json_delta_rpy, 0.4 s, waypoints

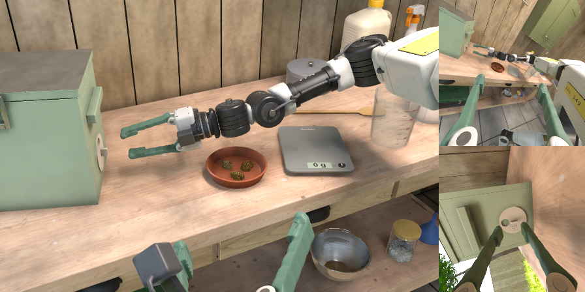R 790 -354 93, 91 36 -21, -18 -10 -98, 44. L 417 113 312, 11 -97 -21, -91 -18 36, 124. Camera 344 458 666, 23 -81 -54, -96 -27 0

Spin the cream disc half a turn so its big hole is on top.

{"right": {"position": {"x": -35.1, "y": -15.7, "z": 25.3}, "rotation": {"roll": -0.3, "pitch": 1.2, "yaw": 0.0}}, "left": {"position": {"x": 0.0, "y": 0.0, "z": -0.1}}}
